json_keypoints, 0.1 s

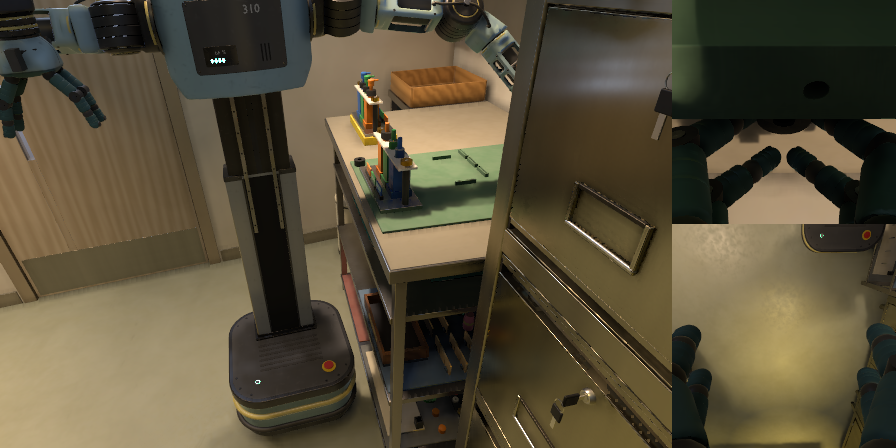R 303 -328 1209, 0 0 -100, 0 100 0, 112, tips 19 -66 131, 19 66 131, -19 66 131, -19 -66 131. L 261 783 899, 3 46 -89, -100 9 1, 30, tips 19 23 130, 19 -24 131, -19 -10 127, -19 10 127. Base. Camera 1091 -4 1402, -84 16 -52, 22 97 -6
{"right": {"points": [303.5, -327.6, 1329.3, 303.2, -393.6, 1209.4, 303.2, -261.9, 1209.2], "thumb": [18.6, -65.8, 131.2], "index": [18.6, 65.7, 131.2], "middle": [-18.6, 65.7, 131.2], "ring": [-18.6, -65.7, 131.2]}, "left": {"points": [257.4, 727.8, 1005.0, 236.6, 785.3, 898.8, 286.3, 781.0, 898.4], "thumb": [18.6, 22.7, 130.5], "index": [18.6, -23.5, 130.8], "middle": [-18.6, -9.8, 126.7], "ring": [-18.6, 9.9, 126.8]}, "base": [0.0, 0.0, 0.000]}

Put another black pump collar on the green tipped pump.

{"right": {"points": [303.2, -327.7, 1329.5, 303.0, -393.6, 1209.5, 303.0, -261.9, 1209.4]}, "left": {"points": [245.4, 725.8, 1037.7, 231.3, 782.7, 931.6, 266.1, 780.6, 931.5], "thumb": [18.6, 12.7, 127.5], "index": [18.6, -8.4, 126.6], "middle": [-18.6, -9.4, 126.6], "ring": [-18.6, 9.5, 126.6]}, "base": [-0.2, -0.1, 0.000]}
